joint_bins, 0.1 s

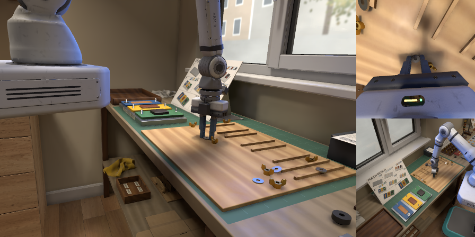R joints 15 54 115 0 10 -30, 495 -117 21, 0 0 -100, 25 -97 0, 23. Torso joints 610. Base. Camera -95 -633 270, 64 73 -24, 76 -65 5

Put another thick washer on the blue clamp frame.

128 119 132 128 132 128 1 128 128 128 128
